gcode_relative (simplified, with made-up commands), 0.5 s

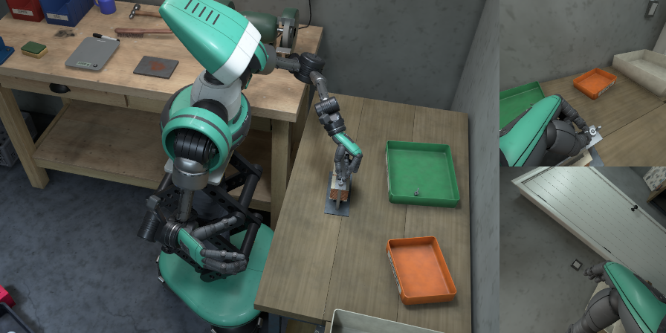R 256 -527 1227, 89 45 7, 44 -89 7, 96, tips 15 -12 123, 21 106 124, 4 106 125, -13 107 122, -28 104 102. L 452 -54 996, -7 -58 -81, -99 12 0, 0, tips 15 -38 124, 17 -52 125, 6 -44 70, -10 -40 62, -21 -39 56. Base. Camera 506 -1221 2247, -20 66 -73, 96 28 -2

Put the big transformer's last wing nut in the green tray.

T2 G91 G1 X-1.2 Y0.7 Z17.4 A-0.5 B0.1 C7.0 S0.0
T2 M100 (middle) 0.0 -0.1 -4.6
T2 M100 (ring) 0.1 0.2 -2.7
T2 M100 (little) -0.9 -0.6 -2.7
